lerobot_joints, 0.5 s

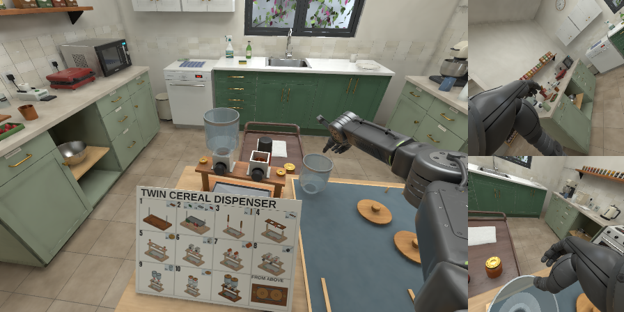R joints 83 62 -93 51 59 -51 90, 615 -629 198, 36 7 -93, 20 -98 0, 28, tips 13 19 104, 18 59 105, 3 60 105, -11 60 102, -23 61 92. L joints 132 70 -115 116 50 -61 66, 575 328 451, 50 9 -86, -85 -15 -50, 81, tips 13 26 94, 17 -104 94, 3 -105 96, -10 -105 93, -25 -101 75. Torso joints 850. Base. Head -23 36. Camera 135 -35 655, 74 -31 -59, -39 -92 0
{"right_j1.pos": 82.6, "right_j2.pos": 61.7, "right_j3.pos": -93.2, "right_j4.pos": 51.1, "right_j5.pos": 58.7, "right_j6.pos": -51.3, "right_j7.pos": 89.9, "right_grip.pos": 35, "right_thumb_x.pos": 12.9, "right_thumb_y.pos": 18.8, "right_thumb_z.pos": 104.3, "right_index_x.pos": 17.9, "right_index_y.pos": 59.4, "right_index_z.pos": 105.4, "right_middle_x.pos": 3.4, "right_middle_y.pos": 59.7, "right_middle_z.pos": 105.0, "right_ring_x.pos": -11.0, "right_ring_y.pos": 59.8, "right_ring_z.pos": 102.1, "right_little_x.pos": -22.9, "right_little_y.pos": 61.3, "right_little_z.pos": 92.2, "left_j1.pos": 132.4, "left_j2.pos": 70.4, "left_j3.pos": -115.0, "left_j4.pos": 116.0, "left_j5.pos": 50.1, "left_j6.pos": -60.9, "left_j7.pos": 66.1, "left_grip.pos": 100, "left_thumb_x.pos": 13.0, "left_thumb_y.pos": 25.9, "left_thumb_z.pos": 94.0, "left_index_x.pos": 17.4, "left_index_y.pos": -104.1, "left_index_z.pos": 94.3, "left_middle_x.pos": 2.9, "left_middle_y.pos": -104.6, "left_middle_z.pos": 95.5, "left_ring_x.pos": -10.0, "left_ring_y.pos": -105.2, "left_ring_z.pos": 92.6, "left_little_x.pos": -24.8, "left_little_y.pos": -100.9, "left_little_z.pos": 75.0, "t1.pos": 849.6, "forward.pos": 0.0, "left.pos": 0.0, "turn_left.pos": 0.0, "pan.pos": -22.9, "tilt.pos": 36.0}

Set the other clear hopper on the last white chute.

{"right_j1.pos": 78.2, "right_j2.pos": 58.8, "right_j3.pos": -97.1, "right_j4.pos": 46.3, "right_j5.pos": 61.0, "right_j6.pos": -44.2, "right_j7.pos": 92.7, "right_grip.pos": 35, "right_thumb_x.pos": 12.2, "right_thumb_y.pos": 18.2, "right_thumb_z.pos": 104.5, "right_index_x.pos": 17.9, "right_index_y.pos": 59.4, "right_index_z.pos": 105.4, "right_middle_x.pos": 3.4, "right_middle_y.pos": 59.2, "right_middle_z.pos": 105.0, "right_ring_x.pos": -11.0, "right_ring_y.pos": 60.0, "right_ring_z.pos": 102.2, "right_little_x.pos": -22.9, "right_little_y.pos": 61.4, "right_little_z.pos": 92.2, "left_j1.pos": 132.4, "left_j2.pos": 70.4, "left_j3.pos": -115.0, "left_j4.pos": 116.0, "left_j5.pos": 50.1, "left_j6.pos": -60.8, "left_j7.pos": 66.2, "left_grip.pos": 100, "left_thumb_x.pos": 12.9, "left_thumb_y.pos": 25.8, "left_thumb_z.pos": 94.0, "left_index_x.pos": 17.5, "left_index_y.pos": -104.4, "left_index_z.pos": 94.2, "left_middle_x.pos": 2.9, "left_middle_y.pos": -104.6, "left_middle_z.pos": 95.4, "left_ring_x.pos": -10.0, "left_ring_y.pos": -105.2, "left_ring_z.pos": 92.7, "left_little_x.pos": -24.9, "left_little_y.pos": -100.3, "left_little_z.pos": 75.0, "t1.pos": 849.9, "forward.pos": -0.1, "left.pos": -0.2, "turn_left.pos": 0.0, "pan.pos": -22.8, "tilt.pos": 36.0}
